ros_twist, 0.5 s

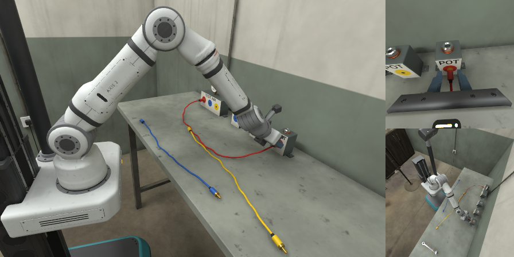R 764 -17 58, 74 22 -63, 28 -96 0, 36. Base. Camera 242 -630 494, 25 85 -47, 97 -26 5

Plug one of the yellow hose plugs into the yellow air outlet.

twist: {linear: {x: -0.178, y: 0.102, z: 0.074}, angular: {x: -0.01, y: 0.02, z: 0.67}}
gripper: {position: 0.036}
cmd_vel: {linear: {x: 0.000, y: 0.000}, angular: {z: 0.000}}
